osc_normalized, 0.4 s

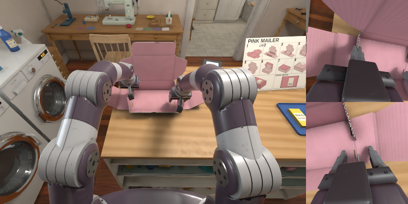R 583 -132 903, 46 0 -89, 1 -100 1, 68. L 645 116 923, 49 0 -87, 0 -100 1, 2. Base. Head 0 47. Camera 22 0 1484, 68 0 -73, 0 -100 0

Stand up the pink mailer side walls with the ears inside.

[0.117, 0.000, -0.073, 0.000, -0.061, -0.012, -0.44, 0.002, 0.000, -0.002, 0.000, 0.000, 0.000, 1.00, 0.000, 0.000, 0.000, 0.000, 0.000]
